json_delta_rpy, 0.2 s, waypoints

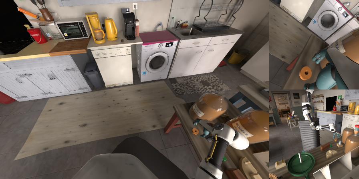R 515 -163 72, 0 0 -100, 70 71 0, 68, tips 15 5 124, 24 88 125, 6 88 126, -10 40 66, -21 39 59. Base. Camera 78 47 764, 50 43 -75, 63 -78 -3

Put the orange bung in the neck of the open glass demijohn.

{"arm": {"position": {"x": -1.5, "y": 2.2, "z": 0.6}, "thumb": {"thumb_x": 0.1, "thumb_y": -0.1, "thumb_z": -0.2}, "index": {"index_x": 0.0, "index_y": 0.1, "index_z": 0.0}, "middle": {"middle_x": -0.1, "middle_y": 0.1, "middle_z": 0.0}, "ring": {"ring_x": 0.0, "ring_y": 0.0, "ring_z": -0.8}, "little": {"little_x": 0.3, "little_y": 0.0, "little_z": 0.1}}}
